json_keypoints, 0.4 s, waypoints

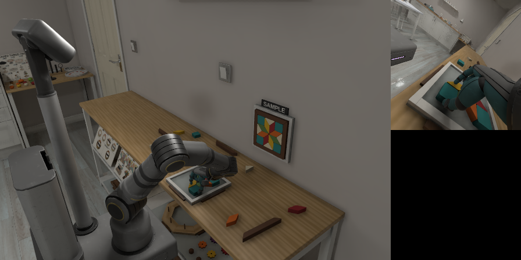R 365 65 36, -21 23 -95, 0 97 23, 29, tips 13 10 104, 12 67 105, 5 37 59. Base. Camera -151 -742 764, 49 75 -44, 82 -57 -5
{"arm": {"points": [390.4, 37.7, 149.6, 364.8, 41.2, 29.9, 365.0, 88.8, 41.2], "thumb": [12.7, 10.2, 104.2], "index": [12.2, 66.6, 105.4], "middle": [5.2, 36.8, 58.8]}, "base": [0.0, 0.0, 0.000]}

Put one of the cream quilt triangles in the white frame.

{"arm": {"points": [390.4, 40.3, 149.6, 364.8, 44.3, 30.0, 365.0, 91.0, 41.1], "thumb": [12.6, 11.3, 104.2], "index": [12.3, 66.1, 105.4], "middle": [5.2, 36.8, 60.5]}}
